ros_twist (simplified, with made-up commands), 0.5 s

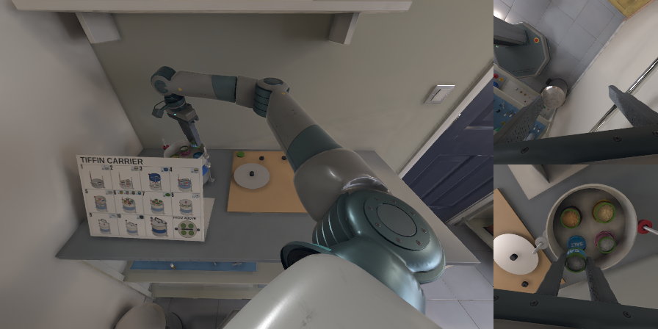R 712 -325 1059, 3 -19 -98, 99 16 0, 39. L 198 555 1193, 0 0 -100, 0 100 0, 128. Base. Head -45 41. Camera 113 -58 1463, 53 -53 -66, -70 -71 0

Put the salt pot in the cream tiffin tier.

right_twist: {linear: {x: 0.000, y: 0.001, z: -0.088}, angular: {x: 0.00, y: 0.00, z: 0.00}}
right_gripper: {position: 0.036}
left_twist: {linear: {x: 0.000, y: 0.000, z: 0.000}, angular: {x: 0.00, y: 0.00, z: 0.00}}
left_gripper: {position: 0.128}
cmd_vel: {linear: {x: 0.000, y: 0.000}, angular: {z: 0.000}}
head: {pan: 0.00, tilt: 0.00}
